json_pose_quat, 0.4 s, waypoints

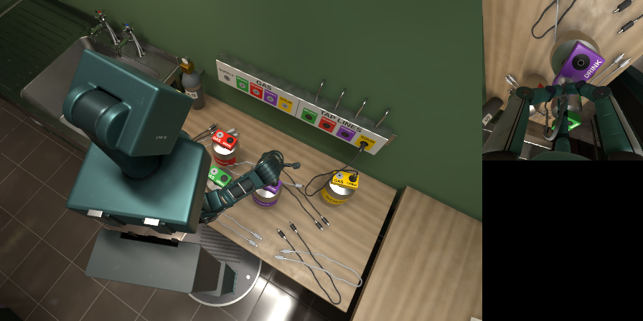R 283 -210 252, 8 14 -99, -92 40 -2, 11, tips 0 -9 149, 12 7 149, -16 9 151. Base. Camera -132 -202 1293, 40 8 -91, 15 -99 -2
{"arm": {"position": [0.283, -0.210, 0.252], "rotation": [0.071, -0.545, 0.834, 0.037], "gripper": 0.011, "thumb": [0.000, -0.009, 0.149], "index": [0.012, 0.007, 0.149], "middle": [-0.016, 0.009, 0.151]}, "base": [0.000, 0.000, 0.000]}

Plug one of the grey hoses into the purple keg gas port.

{"arm": {"position": [0.283, -0.210, 0.244], "gripper": 0.037, "thumb": [0.000, 0.022, 0.124], "index": [-0.026, -0.015, 0.110], "middle": [0.027, -0.016, 0.108]}}
